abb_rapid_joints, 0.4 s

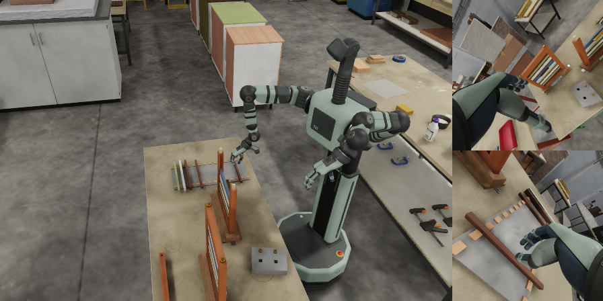R joints 102 27 -16 116 -26 53 -23, 378 -368 67, 3 -1 -100, 95 -32 3, 15, tips 12 25 104, 20 53 105, 5 54 105, -8 34 56. L joints 158 39 29 66 56 -48 -78, 539 381 576, 0 0 -100, -94 33 1, 81, tips 13 10 103, 18 -89 104, 3 -89 105, -11 -90 102. Torso joints 809. Base. Camera 1321 995 1422, -43 -67 -61, -85 53 2
T_ROB_R: MoveAbsJ [101.5,27.3,-15.9,116.4,-25.7,52.9,-22.8], vmax, fine, tool0;
T_ROB_R: g_MoveTo 15.4;
T_ROB_R: Set_thumb [12.3,25.4,104.4];
T_ROB_R: Set_index [20.3,53.0,104.9];
T_ROB_R: Set_middle [5.1,53.7,105.4];
T_ROB_R: Set_ring [-8.3,33.9,55.6];
T_ROB_L: MoveAbsJ [157.8,38.7,28.7,66.4,55.9,-48.1,-77.5], vmax, fine, tool0;
T_ROB_L: g_MoveTo 80.6;
T_ROB_L: Set_thumb [12.6,10.3,103.3];
T_ROB_L: Set_index [17.8,-89.0,104.3];
T_ROB_L: Set_middle [3.4,-89.5,105.3];
T_ROB_L: Set_ring [-10.6,-90.1,102.1];
Set_torso [809.2];
Set_base [0.0,0.0,0.0];

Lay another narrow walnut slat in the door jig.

T_ROB_R: MoveAbsJ [96.6,28.0,-14.3,112.5,-26.2,53.4,-22.2], vmax, fine, tool0;
T_ROB_R: g_MoveTo 15.5;
T_ROB_R: Set_thumb [12.4,25.3,104.5];
T_ROB_R: Set_index [20.3,53.1,104.9];
T_ROB_R: Set_middle [5.1,53.8,105.4];
T_ROB_R: Set_ring [-8.2,33.9,55.8];
T_ROB_L: MoveAbsJ [157.8,38.7,28.7,66.5,55.9,-48.1,-77.5], vmax, fine, tool0;
